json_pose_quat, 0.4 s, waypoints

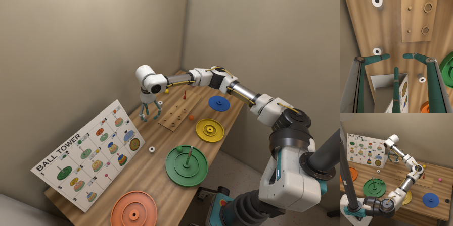R 692 -147 88, -1 0 -100, -74 67 1, 45, tips 0 -29 200, 25 15 199, -25 14 199. Base. Camera 357 387 862, 24 -60 -76, -91 -42 5
{"arm": {"position": [0.692, -0.147, 0.088], "rotation": [0.005, 0.407, -0.913, -0.004], "gripper": 0.045, "thumb": [0.000, -0.029, 0.200], "index": [0.025, 0.015, 0.199], "middle": [-0.025, 0.014, 0.199]}, "base": [0.000, 0.000, 0.000]}

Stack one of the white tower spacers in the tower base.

{"arm": {"position": [0.758, -0.171, 0.077], "rotation": [0.001, 0.407, -0.913, -0.002], "gripper": 0.044}, "base": [0.000, 0.001, 0.000]}
